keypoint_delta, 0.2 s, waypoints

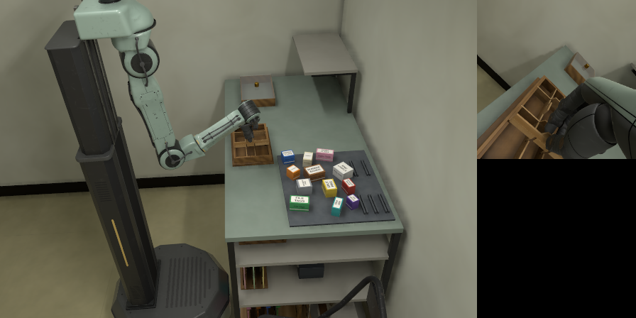R -7 1083 1555, 12 99 9, -9 -8 99, 0, tips 19 48 148, 31 65 150, 8 64 149, -14 51 67. Base. Camera 1178, -3 61 79, 100 5 0

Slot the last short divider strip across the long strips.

R500501501t501515495i498494498m499492496r500500500 B500500500
